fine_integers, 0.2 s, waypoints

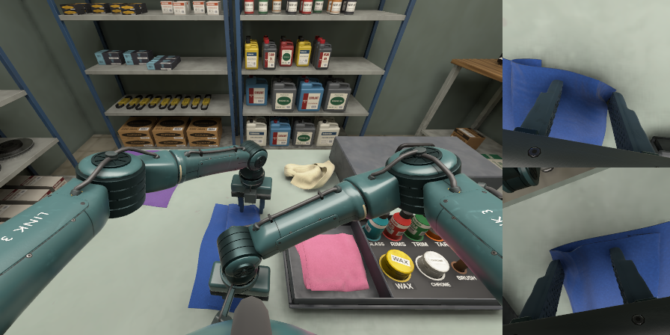R 293 21 17, 0 1 -100, 10 99 1, 50. L 547 -1 17, 1 0 -100, -11 -99 -1, 50. Base. Head 0 40. Camera 114 0 546, 77 0 -64, 0 -100 0
29254,2133,1706,1567,31344,83,4985,54661,-81,1723,-31315,1733,-130,4970,0,0,0,3,6969

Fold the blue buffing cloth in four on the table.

29254,2132,1206,1565,31344,94,4985,54660,-182,1223,-31308,1750,-139,4970,0,3,0,3,6982
